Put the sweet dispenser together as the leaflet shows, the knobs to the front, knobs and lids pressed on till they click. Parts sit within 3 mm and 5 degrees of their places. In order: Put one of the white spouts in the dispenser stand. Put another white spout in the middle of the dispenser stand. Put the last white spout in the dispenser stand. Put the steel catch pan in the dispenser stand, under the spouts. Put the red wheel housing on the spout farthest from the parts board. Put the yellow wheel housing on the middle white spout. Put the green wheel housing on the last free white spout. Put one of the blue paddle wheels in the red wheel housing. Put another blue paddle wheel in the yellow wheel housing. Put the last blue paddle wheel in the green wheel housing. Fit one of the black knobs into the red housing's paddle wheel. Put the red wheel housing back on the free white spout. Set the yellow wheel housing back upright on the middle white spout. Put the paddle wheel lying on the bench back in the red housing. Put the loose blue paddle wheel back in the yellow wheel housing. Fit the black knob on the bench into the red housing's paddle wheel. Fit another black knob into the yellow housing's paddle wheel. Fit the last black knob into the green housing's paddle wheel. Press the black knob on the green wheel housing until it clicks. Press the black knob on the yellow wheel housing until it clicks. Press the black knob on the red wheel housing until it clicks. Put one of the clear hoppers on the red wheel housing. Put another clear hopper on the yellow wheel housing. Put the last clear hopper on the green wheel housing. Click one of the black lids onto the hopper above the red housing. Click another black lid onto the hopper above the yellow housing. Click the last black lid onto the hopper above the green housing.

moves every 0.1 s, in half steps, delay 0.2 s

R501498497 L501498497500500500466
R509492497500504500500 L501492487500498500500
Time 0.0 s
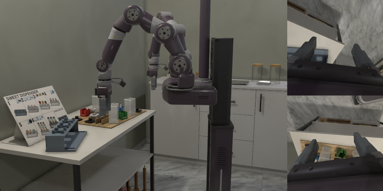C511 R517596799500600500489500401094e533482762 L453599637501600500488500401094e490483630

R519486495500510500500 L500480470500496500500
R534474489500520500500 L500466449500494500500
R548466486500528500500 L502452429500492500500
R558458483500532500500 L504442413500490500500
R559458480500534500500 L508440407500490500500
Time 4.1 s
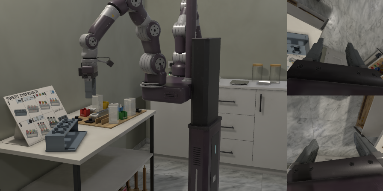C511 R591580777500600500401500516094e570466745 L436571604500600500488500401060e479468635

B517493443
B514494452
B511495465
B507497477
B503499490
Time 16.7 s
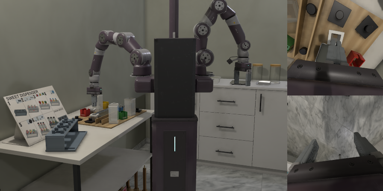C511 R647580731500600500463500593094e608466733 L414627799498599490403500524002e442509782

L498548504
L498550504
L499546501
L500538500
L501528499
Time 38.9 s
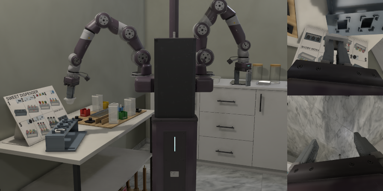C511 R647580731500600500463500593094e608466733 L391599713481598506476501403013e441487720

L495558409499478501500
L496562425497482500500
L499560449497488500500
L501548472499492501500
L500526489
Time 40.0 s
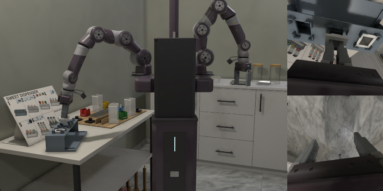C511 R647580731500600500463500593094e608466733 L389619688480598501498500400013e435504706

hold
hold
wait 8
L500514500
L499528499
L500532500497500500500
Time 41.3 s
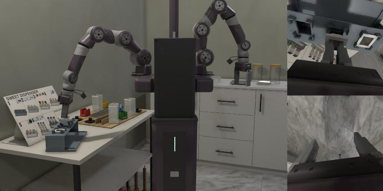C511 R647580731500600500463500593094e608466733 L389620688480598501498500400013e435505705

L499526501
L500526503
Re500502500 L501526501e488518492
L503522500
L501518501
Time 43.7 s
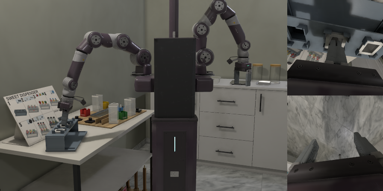C511 R647580731500600500463500593094e608466733 L389625688480598500498499400003e433507705

L521446584500506500500
L526458599501506499500
L529466604501508499500
L527472606501508499500
L529474607501508499500
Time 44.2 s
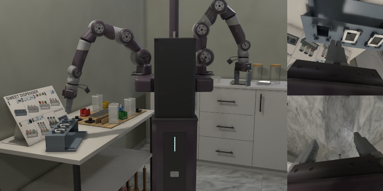C511 R647580731500600500463500593094e608466733 L393611707480598500494499400003e437492719

L529478610501510499500
L529482610501510499500
L529484610501510499500
L529484610501512499500
L529486610501512499500
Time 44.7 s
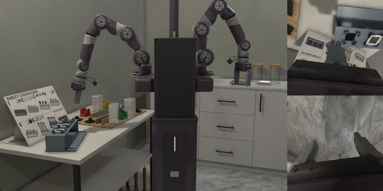C511 R647580731500600500463500593094e608466733 L401606734480598502486499401003e440485736

L527488611501510499500
L526490613500510500500
L527490614499510501500
L530492614497510503500
L534498613498510504500
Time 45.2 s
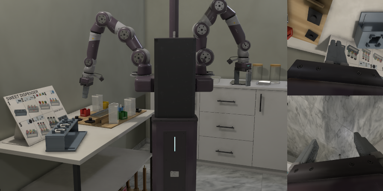C511 R647580731500600500463500593094e608466733 L407603761481598504476500403003e445482754

L533500612500510503500
L531500610501510504500
L530502609501510504500
L530502609500510506500
L529504607500510506500
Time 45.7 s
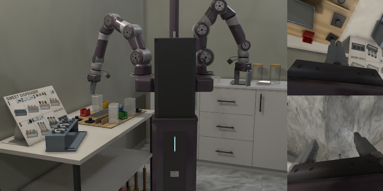C511 R648580731500600500463500593094e608466733 L415602790477597503468496405003e455485770

L527504609503510506500
L529506607504508507500
L529508610504508507500
L529510610504508507500
L527510606505508509500
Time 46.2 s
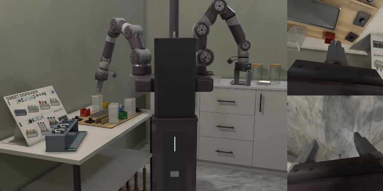C511 R648580731500600500463500593094e608466733 L422603818472596505462494408003e463492784

L527512606507508510500
L527516609508508509500
L526518607507506507500
L526522607507506507500
L527528606510506507500
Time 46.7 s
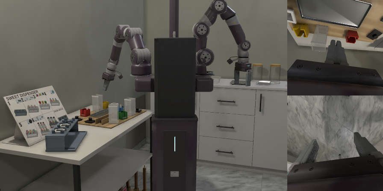C511 R648580731500600500463500593094e608466733 L428607846465593511456494410003e469504798

L527532603510506507500
L525538600510506507500
Re500502500 L525546594511506506500e518590543
L522558583511504506500e516600537
Re501500501 L517568569510504505500e516616526
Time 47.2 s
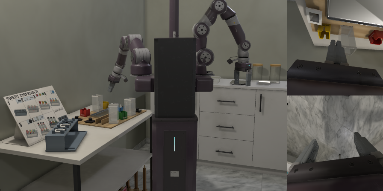C511 R648580731500600500463500593094e608466733 L435616873460590518453496412003e474525810

Re506498500 L511564544e511604512
L505548523506502503500
L501530507
hold
hold
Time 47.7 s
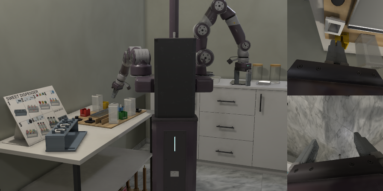C511 R648580731500600500463500593094e608466733 L438631886458588522451499413003e477547814

L500500497
hold
L500496497
L496484490499500499500
L491478478497502494500
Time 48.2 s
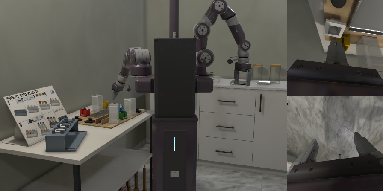C511 R648580731500600500463500593094e608466733 L438632886458588523451499413003e477547814

L483490456493504487500
L478510438489504480500
L482526446489504483500
L488532467493504490500
L496522484497502494500
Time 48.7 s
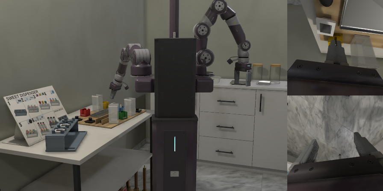C511 R648580731500600500463500593094e608466733 L435631877467592520449500414003e470537812

L499506496
hold
hold
hold
hold
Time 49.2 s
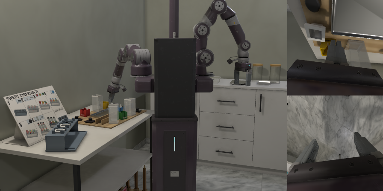C511 R648580731500600500463500593094e608466733 L434635874471594518447500415003e469539811

L502498496
L500498494
hold
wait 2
B504498500
B516494500
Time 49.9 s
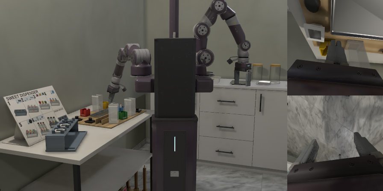C511 R648580731500600500463500593094e608466733 L434635873471594518447500415003e469538811

B528489500
B534487500
B529489500
B516494500
hold
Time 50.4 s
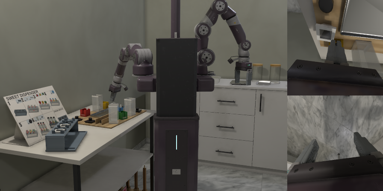C511 R652580743500600500463500593094e613466746 L439635885471594518447500415003e474538824

hold
hold
hold
hold
hold
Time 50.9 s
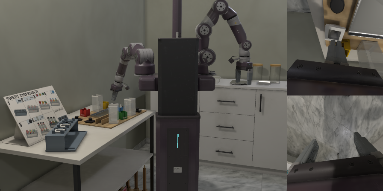C511 R653580743500600500463500593094e613466747 L439634886471594519447501415003e475538824

hold
hold
hold
hold
L501514501
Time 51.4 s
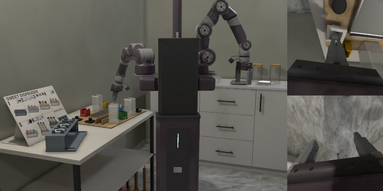C511 R653580745500600500463500593094e613466747 L439635887471594518447500415003e475538824

L500526503
L500532500
L500526500
L501520499
L501512499
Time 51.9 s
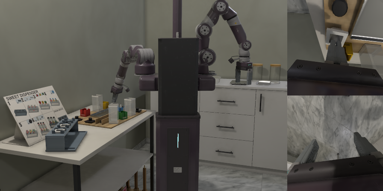C511 R653580745500600500463500593094e613466747 L439640887471594518448500415003e475545825

hold
L499498499501500501519
L499496499
L500494497
hold
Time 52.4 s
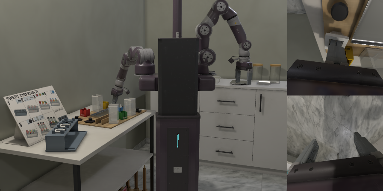C511 R653580745500600500463500593094e614466747 L439643887471594518447500415015e475547824

L500494500
hold
hold
L500498497
hold
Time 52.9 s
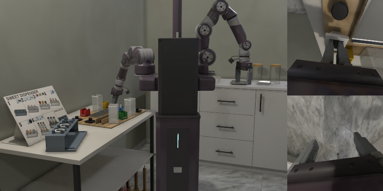C511 R653580745500600500463500593094e613466747 L439642887470594518447500415013e475546824

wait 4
L501494499
L506482495
L512466489
L521450467500494500500
L526438443500488500500
L521438420500484500500
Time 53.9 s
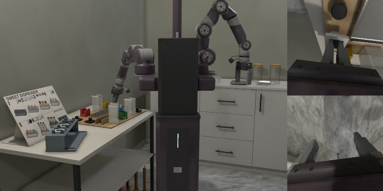C511 R653580745500600500463500593094e613466747 L441638886470594519448500415013e476536824

L509442404499478499500
L498452395499472499500
L491458391497470500500
L487464386497468500500
L483468388499466499500
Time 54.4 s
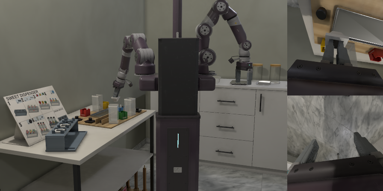C511 R653580745500600500463500593094e613466747 L444623863467593514465501406013e477512814

L480470387499462499500
L479472386497460500500
L477474387497460500500
L476478392497460500500
L474480393499460499500
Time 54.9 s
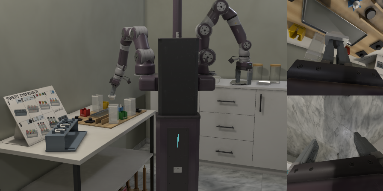C511 R653580745500600500463500593094e613466747 L439615835465594503496501400013e475501800

L474482396499460499500
L474484396497460500500
Re500502500 L474484399497460500500e482478460
L474484401497460500500e479480460
L474486401497460500500e480484458
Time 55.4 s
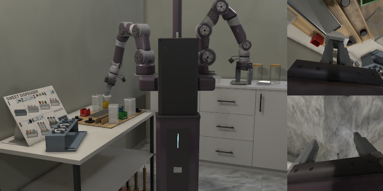C511 R653580745500600500463500593094e613466747 L432610808467594490530501405015e472494786

L474488401499460501500e480490455
L472488403499460501500
L471490401499460501500
L468490401497458500500
L467492400499460499500
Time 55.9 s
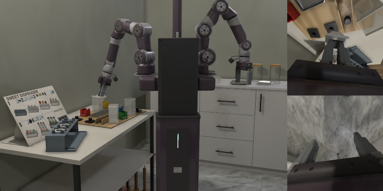C511 R653580745500600500463500593094e613466747 L425607782473594479562501421015e466491775

L465494401500460500500
L466494398499460501500
L463494395497460500500
L460498395497462500500
L457500395499464501500
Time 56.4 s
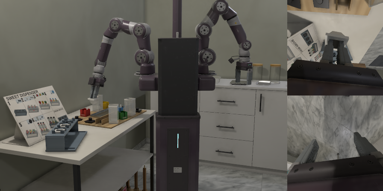C511 R653580745500600500463500593094e613466747 L417605756482594472586500449015e458490762

L454504395497464503500
L451506398497466500500
L448512400497468500500
L445518406499470501500
L439530417499474501500
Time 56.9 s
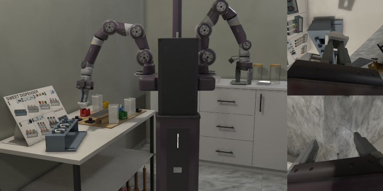C511 R653580744500600500463500593094e613466747 L405607729493594467598499478015e447496748

L437538430499478501500
L448540456497486503500
L460534480497494503500
L479520495
hold
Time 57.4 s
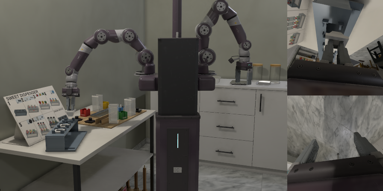C511 R653580744500600500463500593094e613466747 L391616712500594466600499497015e436511740

L499498501500500503500
hold
hold
L501498501
hold
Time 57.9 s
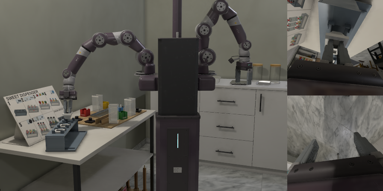C511 R653580744500600500463500593094e613466747 L389618712499594466600500498015e435512739

hold
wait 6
L503512500
L507528499497500500500
L507532499
L504526502
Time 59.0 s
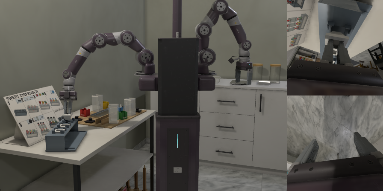C511 R653580744500600500463500593094e613466747 L389621711499594465600500498015e434514739

L504526502
L503526503
L501524501500500500500
L501518501
L503508500
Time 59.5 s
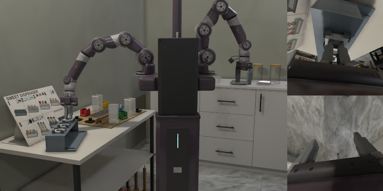C511 R653580744500600500463500593094e613466747 L389629711500594465600500498015e433520739

hold
L501500501
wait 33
L501500501500500500493
L501498501
L501494501
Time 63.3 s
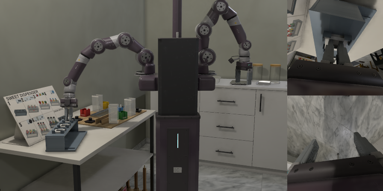C511 R653580744500600500463500593094e613466747 L389630711500594465600499498013e433521739

L501478501
L503460503
L507444513
L513436526500500500519
L524436552501502501500
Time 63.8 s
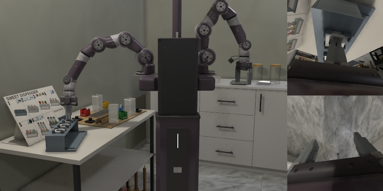C511 R653580744500600500463500593094e613466747 L390624712500594465600500498003e434515740

L533442576504504502500
Re500502500 L541454591506506500500e529438546
L543462599507508502500
L543472599508508500500
L544478604510510499500
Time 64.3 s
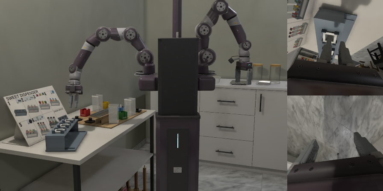C511 R653580744500600500463500593094e613466747 L397610729496594467600502494022e443499750

L543484602510510499500
L546486602510510499500
L546490602510510499500
L546492605511510498500
L546494605511510498500
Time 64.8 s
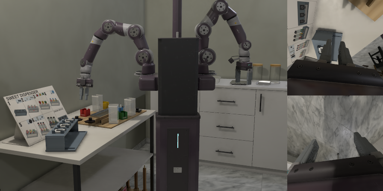C511 R653580744500600500463500593094e613466747 L408605755493596475599503485022e452491763

L544496604513512499500
L546500605511512498500
L546500605510512496500
L546504605512512495500
L546506602512510495500
